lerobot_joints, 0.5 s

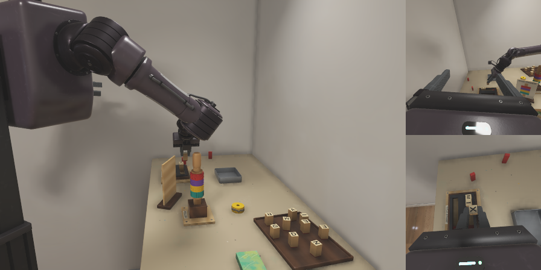R joints 43 33 -54 80 -45 -28 -117, 629 -95 111, 49 35 -80, 58 -81 0, 19. L joints -20 31 36 133 -57 12 -142, 451 218 398, 70 -71 -7, -70 -67 -24, 110. Torso joints 825. Base. Camera -397 -720 475, 86 45 -23, 46 -89 0
{"right_j1.pos": 43.1, "right_j2.pos": 32.9, "right_j3.pos": -54.0, "right_j4.pos": 79.5, "right_j5.pos": -44.5, "right_j6.pos": -28.3, "right_j7.pos": -116.8, "right_grip.pos": 17, "left_j1.pos": -20.4, "left_j2.pos": 30.5, "left_j3.pos": 36.1, "left_j4.pos": 133.3, "left_j5.pos": -57.2, "left_j6.pos": 12.0, "left_j7.pos": -142.1, "left_grip.pos": 100, "t1.pos": 825.4, "forward.pos": 0.0, "left.pos": 0.0, "turn_left.pos": 0.0}

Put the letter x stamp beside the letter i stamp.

{"right_j1.pos": 40.6, "right_j2.pos": 29.3, "right_j3.pos": -55.6, "right_j4.pos": 75.3, "right_j5.pos": -38.5, "right_j6.pos": -28.4, "right_j7.pos": -121.4, "right_grip.pos": 0, "left_j1.pos": -20.4, "left_j2.pos": 30.5, "left_j3.pos": 36.1, "left_j4.pos": 133.2, "left_j5.pos": -57.2, "left_j6.pos": 12.1, "left_j7.pos": -142.2, "left_grip.pos": 100, "t1.pos": 825.9, "forward.pos": 0.0, "left.pos": 0.2, "turn_left.pos": 0.0}
